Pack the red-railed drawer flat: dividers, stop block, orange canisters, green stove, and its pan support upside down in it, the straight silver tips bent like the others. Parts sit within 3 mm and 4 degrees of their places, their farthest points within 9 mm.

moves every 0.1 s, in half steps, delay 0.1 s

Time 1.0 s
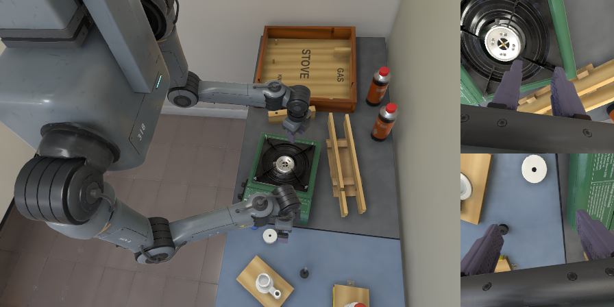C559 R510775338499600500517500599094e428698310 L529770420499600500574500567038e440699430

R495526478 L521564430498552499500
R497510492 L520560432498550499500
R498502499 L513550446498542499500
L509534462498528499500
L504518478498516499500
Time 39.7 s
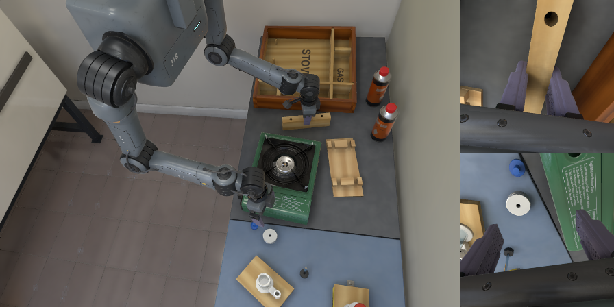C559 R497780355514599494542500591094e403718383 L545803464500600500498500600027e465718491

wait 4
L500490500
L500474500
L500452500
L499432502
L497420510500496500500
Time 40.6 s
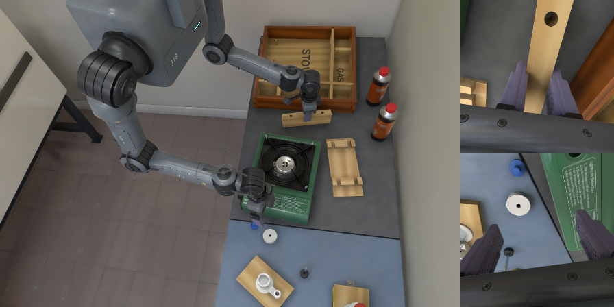C559 R497780355514599494542500591094e403718383 L545795464500600500498500600027e463719493

L495420524500492500500
L489440550500482500500
L483464581500472500500
L476486604500462500500
L474498617502458501500
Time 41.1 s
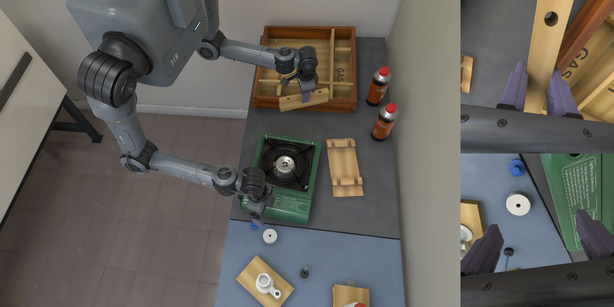C559 R497780355514599494542500591094e403718383 L542779478501600499481501598027e456718499

L474502621502458501500
L474502623500456500500
L472502622500456500500
L474502621502456501500
L475500624502456501500
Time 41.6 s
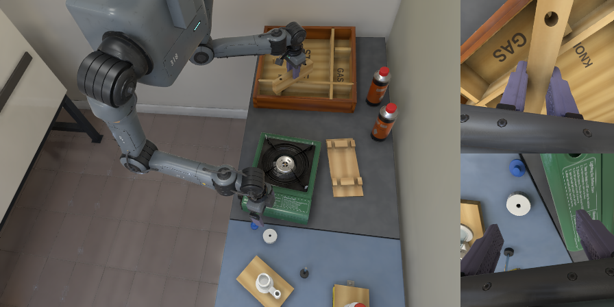C559 R497780355514599494542500591094e403718383 L534780512500600499442501582027e447716492

L474500623502458501500
L474502623502456501500
L474502623502456501500
L476500622501458498500
L476500622501456498500
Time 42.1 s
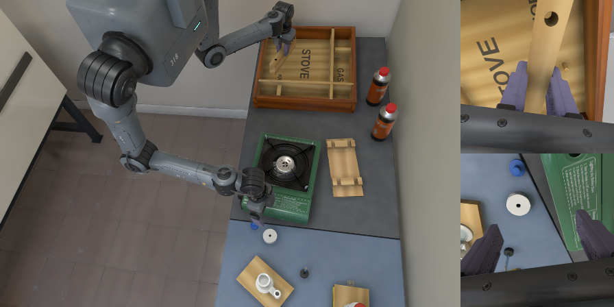C559 R497780355514599494542500591094e403718383 L526780546500600500414500551027e456718489

L476502617502458501500
L479500608502462501500
L485500582500470500500
L491500551500482500500
L495500524502492501500
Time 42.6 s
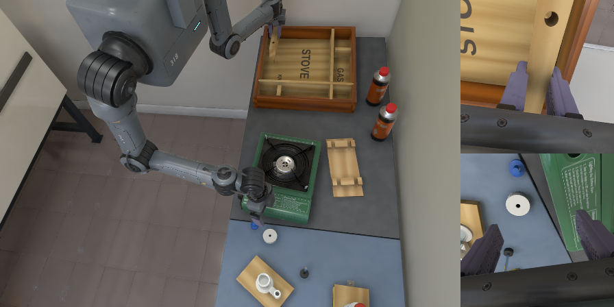C559 R497780356514599494542500591094e403718383 L520780573500600500402500519027e470719499

hold
L502500501
hold
L502500501
L500508500
L500520500
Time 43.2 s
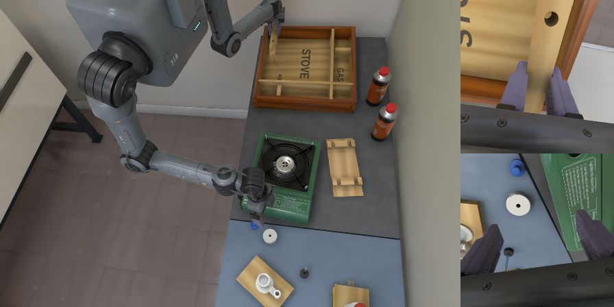C559 R497780355514599494542500591094e403718383 L520781575500600500401500517027e471718501

L500536500
L500546500
L500546500
L500540500
L500526500
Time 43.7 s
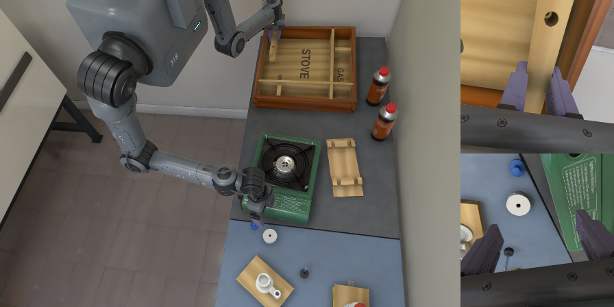C559 R497780355514599494542500591094e403718383 L520791575500600500401500517027e475718500

L500514500
hold
hold
hold
L500508500
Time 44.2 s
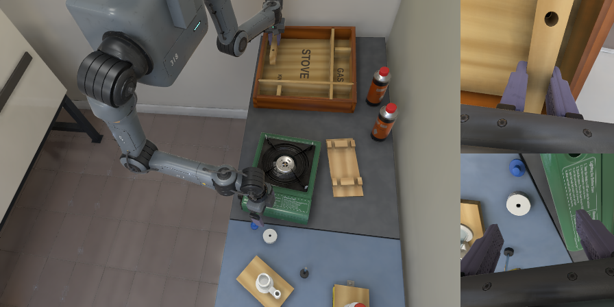C559 R497780355514599494542500591094e403718383 L520795575500600501401500517027e476718500

L500516500
L500524500
L500526500
L500520500
L502512501500500500515
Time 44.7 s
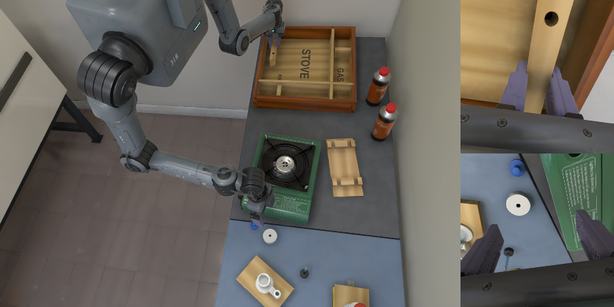C559 R497780355514599494542500591094e403718383 L520800575500600500401500517027e478718500

L502506501
hold
hold
hold
hold
L500488500
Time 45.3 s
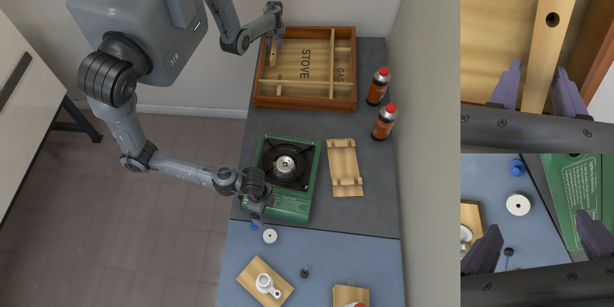C559 R497780355514599494542500591094e403718383 L520801575500600500401500517042e479718501

L500472500
L501452498
L507438495501502498500
L526434484503510495500
L546440469506516492518
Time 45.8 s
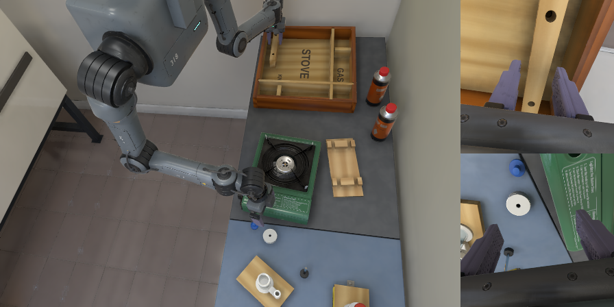C559 R497780356514599494542500591094e403718383 L520791575501600501402501518042e475718499

L570450452510524489500
L587460440513530486500
L596464435518534486500
L599464435518534486500
L599464435518534486500
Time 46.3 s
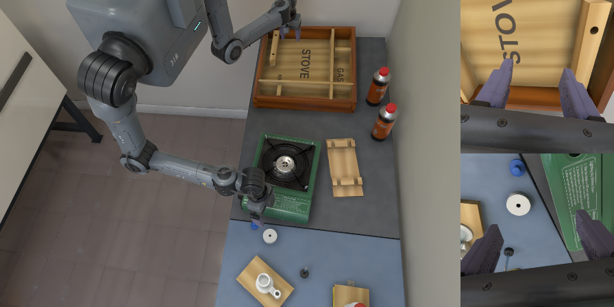C559 R497780355514599493542500591094e403718383 L541778561513599511409507541060e471718492

L598462436520532487500
L596462435521532488500
L596464435521532488500
L595466433521532488500
L593468427521532488500
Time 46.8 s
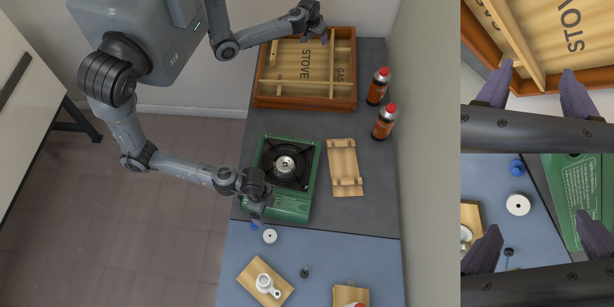C559 R497780355514599494542500591094e403718383 L568768543529593523428505569060e469719498

L589474419518532482500
L586480411514530476500
L579486401512530470500e508502457
L577490397509530467500e502502454
L573490395512530466500e504500469
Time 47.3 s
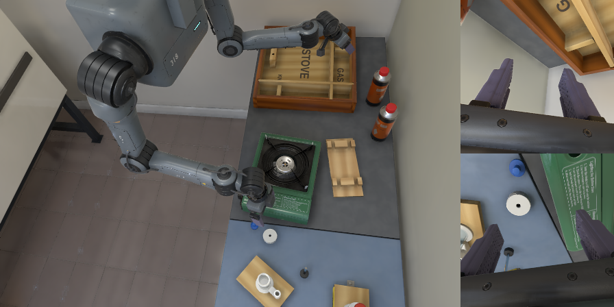C559 R497780355514599493542500591094e403718383 L592761520553580527452503587060e475718499

L572488397513528464500
L570490394513528464500
L562492390511528463500
L550490384508530461500
L537492378502532459500
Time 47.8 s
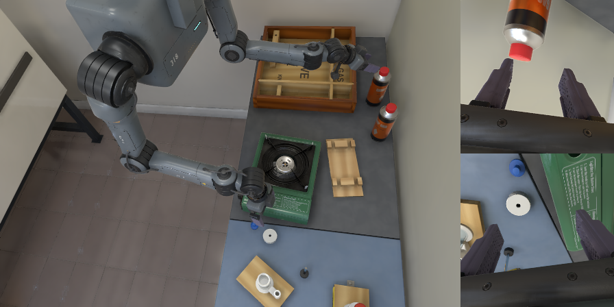C559 R497780355514599493542500591094e403718383 L612758491582555516478503598060e479718492

L529492376500534458500
L523492375500532458500
L521492379500528455500
L519492387500524458500
L513492418501518467500
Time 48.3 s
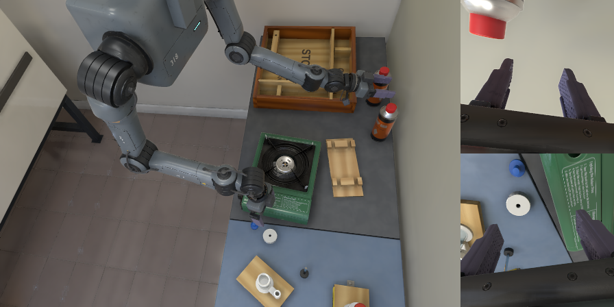C559 R497780356514599493542500591094e403718383 L620756457598518490509503600060e485716487

L508494448500510478500
L502498477501506489500
hold
hold
L500500500
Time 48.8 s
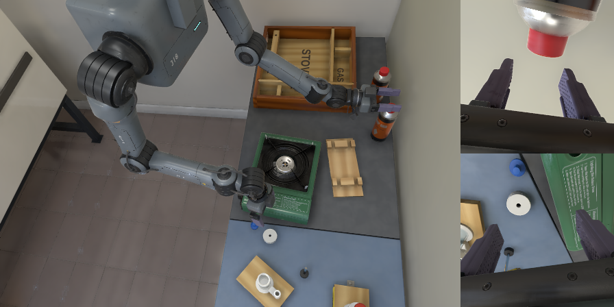C559 R497780355514599493542500591094e403718383 L622754444598500481519500598060e493713483

hold
hold
L500508500
L500516500
L500526500
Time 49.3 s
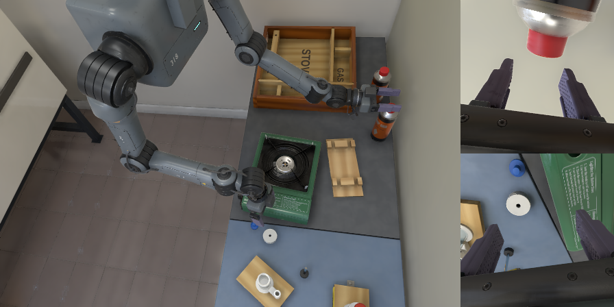C559 R497780355514599494542500591094e403718383 L622755444598500481519500598060e494713482

L500532500
L500534500
L500530500
L500522500
L500514500
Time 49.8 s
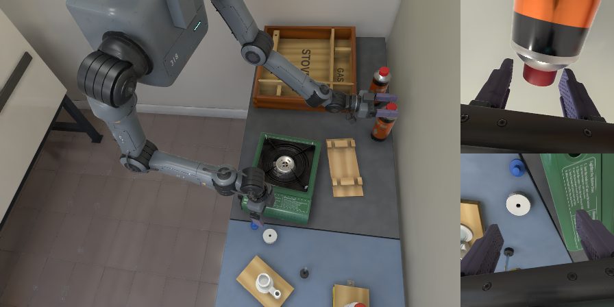C559 R497780355514599494542500591094e403718383 L622763444598500481519500598060e500710479

hold
L500502500
L500502500500500500460
L500502500500500500460
L500500500500500500460
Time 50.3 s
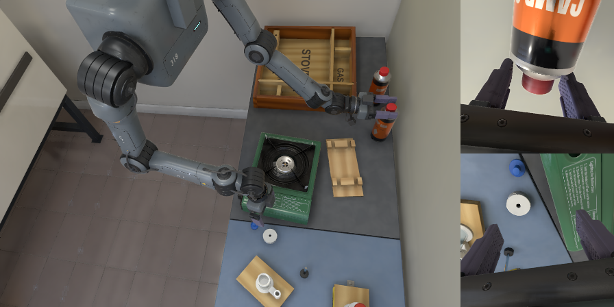C559 R497780355514599494542500591094e403718383 L622765444598500481519500598060e502709478

hold
hold
L500500500500500500460
L500500500500500500461
hold
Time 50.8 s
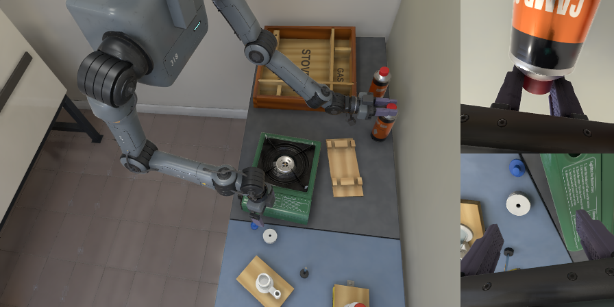C559 R497780355514599494542500591094e403718383 L622765444598500481519500598034e502709478

hold
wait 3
L500490500
L500476500
L502450501
L504428500
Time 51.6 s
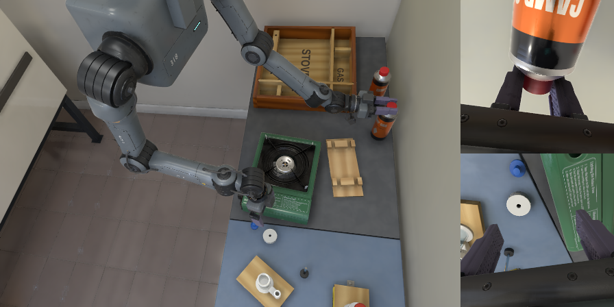C559 R497780355514599494542500591094e403718383 L622762444598501481519500598034e499711480

L502418501503500499500
L499420502508500502500
L498440508516502508500
L496466513526506515500
L493494519536510522500
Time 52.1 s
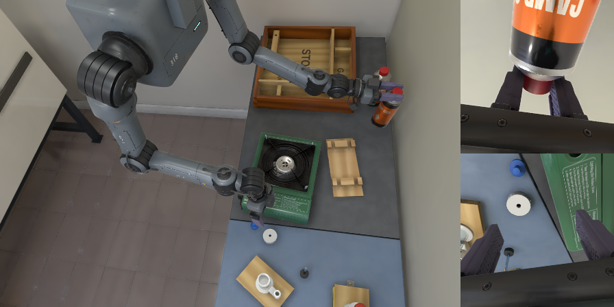C559 R497780355514599494542500591094e403718383 L622744445598509480520492598034e488716487

L491512522543514525500
L488520530543518525500
L483526540542518527500
L476532553543518530500
L472536562543520530500
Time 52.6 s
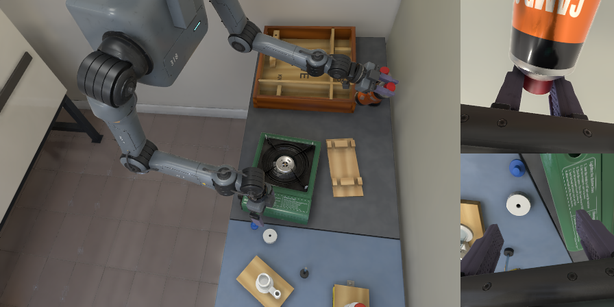C559 R497780355514599494542500591094e403718383 L617749453588542477540463584034e487716502

L471538568541522529500
L470540570541524531500
L468538571540526533500
L469538574537528534500
L469538574534530535500
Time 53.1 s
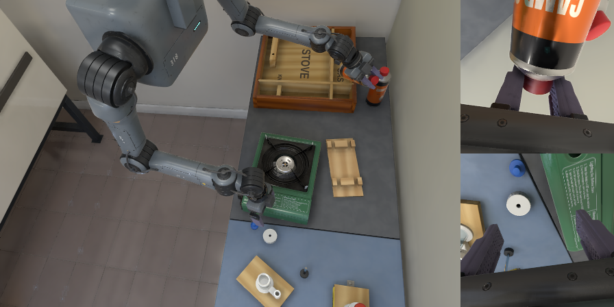C559 R497780355514599494542500591094e403718383 L608760472565573482569452554034e490712519

L467538573533532534500
L465536572532534535500
L465536572529534536500
L466534570526534537500
L465534572524536538500
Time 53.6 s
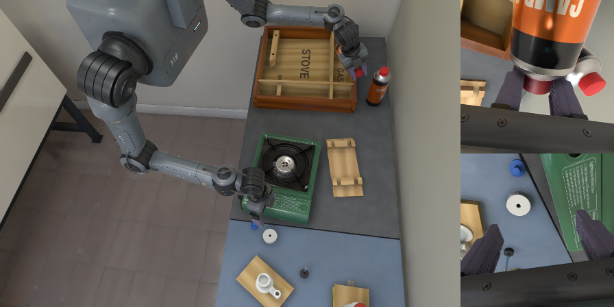C559 R497780355514599494542500591094e403718383 L598771491534594490593468516034e499707524

L467532568519536538500
L468528565516532535500
L475520548511524528500
L482512531508516520500
L493504514
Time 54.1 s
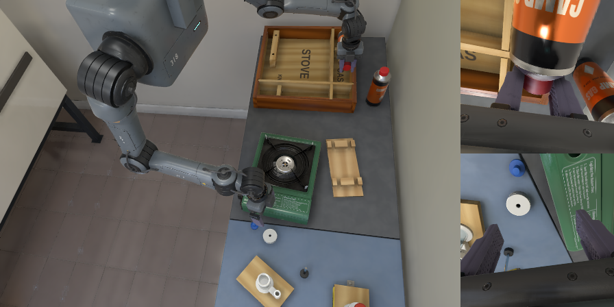C559 R497780356514599494542500591094e403718383 L590779507502600498599498485034e514699524

L500498504504502502500
hold
L502498501504500500500
hold
hold
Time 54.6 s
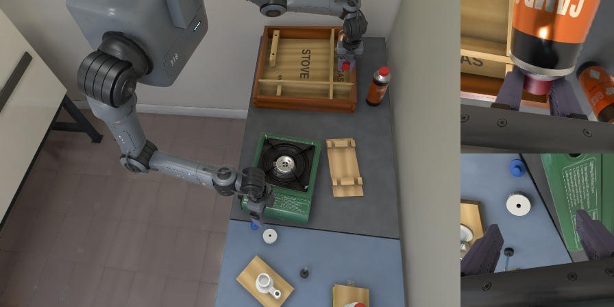C559 R497780355514599494542500591094e403718383 L589779509499600499599501483034e516697523

L500508500
L500522500
L499540502
L501550503504500497500
L503550504
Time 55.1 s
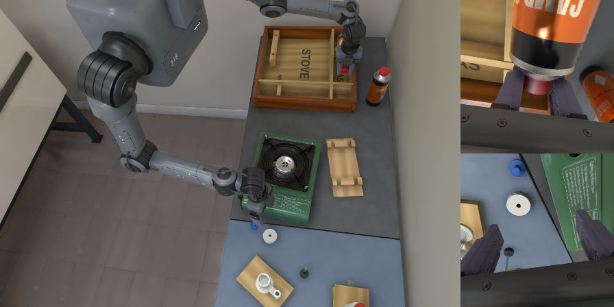C559 R497780355514599494542500591094e403718383 L589786508499600499598501483034e516697522

L503542504
L503534504
L501530503
L502528501
L502528501
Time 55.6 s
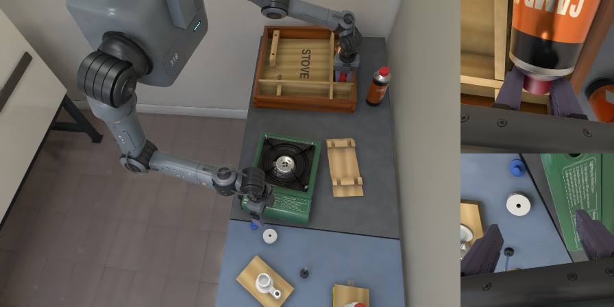C559 R497780355514599494542500591094e403718383 L589797509500600499598500483034e518697520

L502526501
L502526501
L502526501
L502522501
L502516501
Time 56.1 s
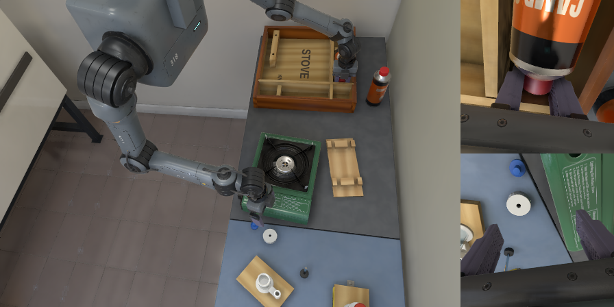C559 R497780355514599493542500591094e403718383 L589805509500600499598500483034e522695514

L501512503502500501510
L503506504502500501509
L502502501
hold
hold
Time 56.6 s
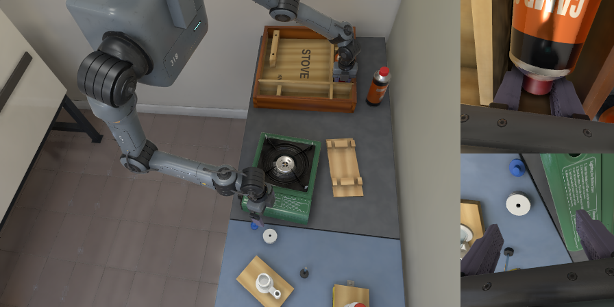C559 R497780355514599494542500591094e403718383 L589807509499600500599500483043e525693511

hold
hold
hold
L500484500
L500466500
L501448503e466518541
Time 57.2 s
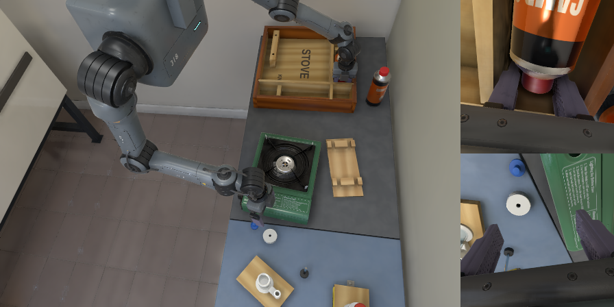C559 R497780355514599494542500591094e403718383 L589806509500600500598500483043e524694512

L500438504499500502460
L502446519499500502460
L508462535500500500460
L509480549
L510492552498500499461
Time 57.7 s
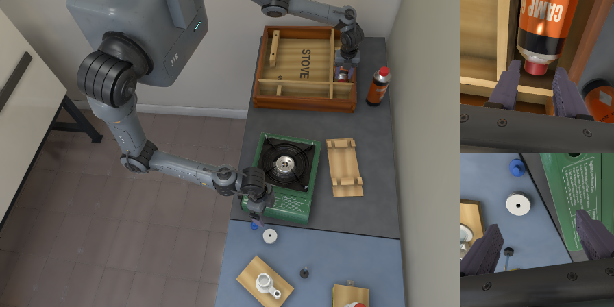C559 R497780355514599494542500591094e403718383 L590793513500600500598501483039e518696522

L508502539
L503512521
L501516507
L500516500
L498512499
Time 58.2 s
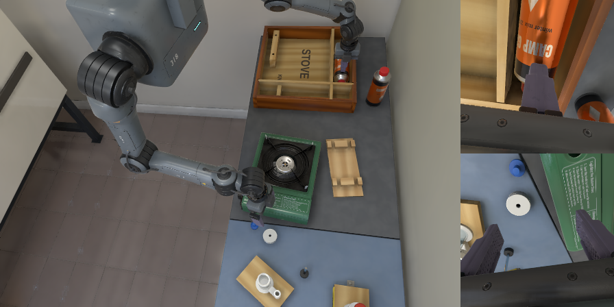C559 R497780355514599494542500591094e403718383 L591794522500600499598500483000e521693524

L499508497
L498506495
L497506492
L497504492
L497500492
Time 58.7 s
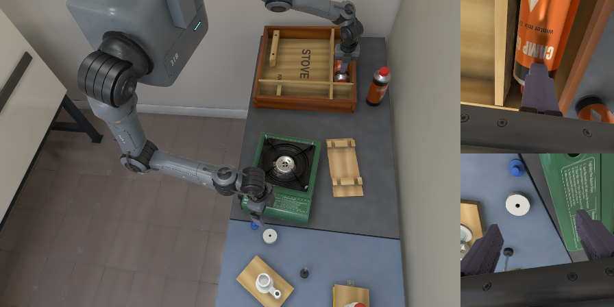C559 R497780356514599494542500591094e403718383 L592795522500600500598500483000e521693523

L498488495
L500472500500500500500
L501464503
L502468501
L500480500
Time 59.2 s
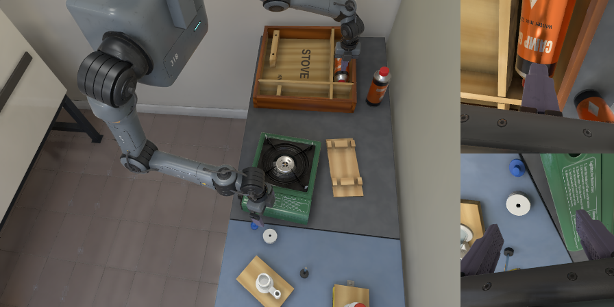C559 R497780356514599494542500591094e403718383 L591790521500600500598500483000e519694525

hold
hold
hold
L500504500
L500510500
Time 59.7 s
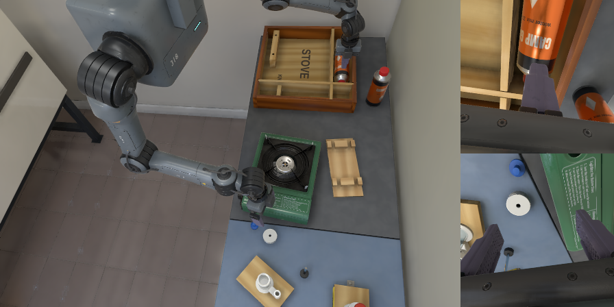C559 R497780355514599494542500591094e403718383 L591787521500600500598500483000e519693526

L501514503
L501516503500502500500
L501518503
L500520500
L500520500
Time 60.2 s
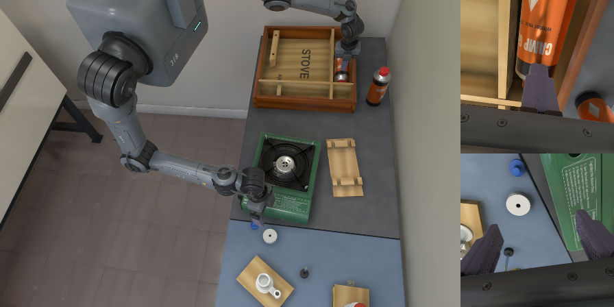C559 R497780355514599494542500591094e403718383 L591792521500600500598500482000e520693525

L499518502
L498512499
L499508497
L500506496
L496506494
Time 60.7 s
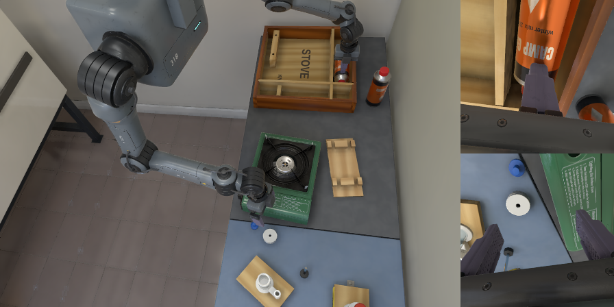C559 R497780356514599494542500591094e403718383 L592795521500600500598500482000e522693523

L496504494
L498500495
L500488496
L500474500
L500466504
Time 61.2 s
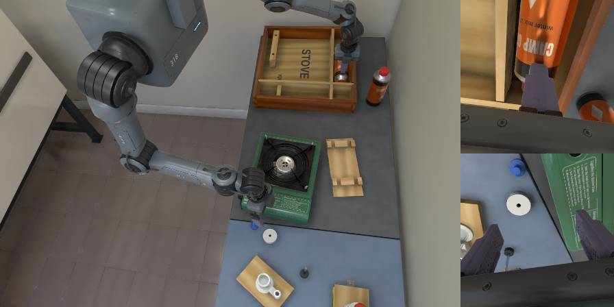C559 R497780355514599493542500591094e403718383 L591793520500600500598500482000e521693523

L499466502
L500478500
L500494500
hold
hold
hold
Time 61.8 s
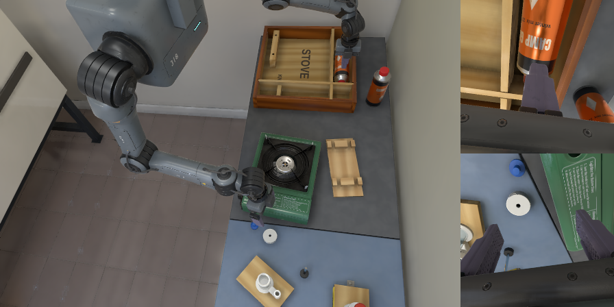C559 R497780355514599494542500591094e403718383 L591787521500600500598500482000e519693526

hold
L505494494498492495540
L514486485497484488540
L525476476496474480540
L534468467493464474540e455530505
L540460464488460470540e450534502
